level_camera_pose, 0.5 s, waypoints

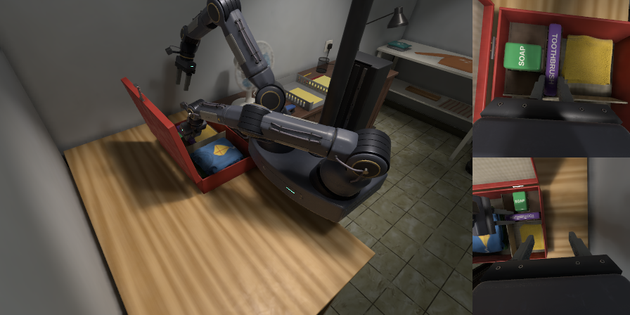R -248 552 1150, -25 95 -19, -60 0 80, 71. L -203 727 975, -28 88 38, 80 0 60, 25. Base. Camera 802, 1 66 75, 100 -2 0
R438638538475595481440500580071 L449682494472588538580500560025 B500500500

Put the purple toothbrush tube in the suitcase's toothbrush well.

L449684494472588538580500560022
